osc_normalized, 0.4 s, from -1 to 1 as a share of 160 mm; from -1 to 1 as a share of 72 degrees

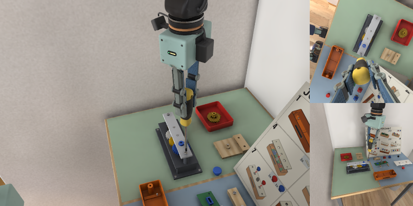R 515 186 251, 0 1 -100, 77 64 1, 31. Base. Camera 362 -263 652, 14 76 -64, 97 -24 -7

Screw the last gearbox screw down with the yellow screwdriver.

[-0.005, 0.003, 0.002, -0.001, -0.003, 0.643, 0.64, 0.000, 0.000, 0.000]
